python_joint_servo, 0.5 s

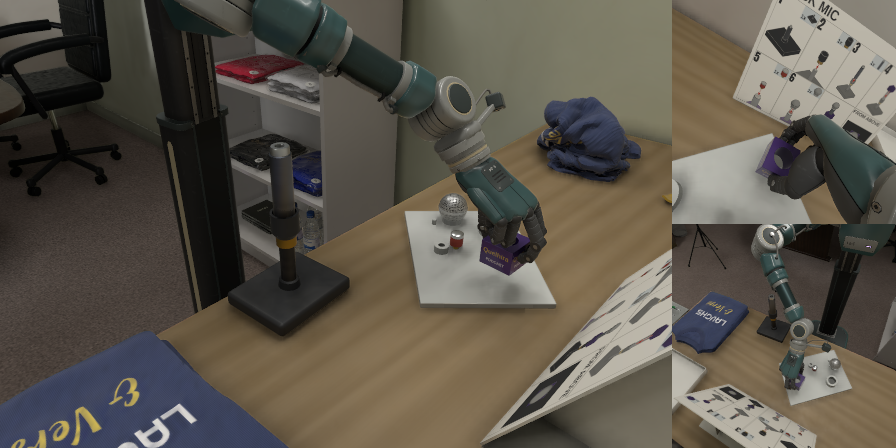R joints 90 24 -123 78 -129 41 -82, 677 -61 87, 3 17 -98, 98 -19 0, 47, tips 15 15 124, 24 77 125, 6 77 126, -9 40 58, -21 40 53. Torso joints 759. Camera 884 -742 519, -53 68 -51, 80 60 -1
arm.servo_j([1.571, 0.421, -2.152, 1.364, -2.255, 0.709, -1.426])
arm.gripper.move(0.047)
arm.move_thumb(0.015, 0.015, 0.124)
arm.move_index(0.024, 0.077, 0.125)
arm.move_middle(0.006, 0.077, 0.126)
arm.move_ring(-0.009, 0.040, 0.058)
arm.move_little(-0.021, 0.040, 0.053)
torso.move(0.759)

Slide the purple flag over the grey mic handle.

arm.servo_j([1.810, 0.570, -2.101, 1.745, -2.144, 1.212, -1.054])
arm.gripper.move(0.033)
arm.move_thumb(0.016, 0.030, 0.122)
arm.move_index(0.023, 0.070, 0.124)
arm.move_middle(0.006, 0.069, 0.124)
arm.move_ring(-0.010, 0.042, 0.056)
arm.move_little(-0.021, 0.041, 0.051)
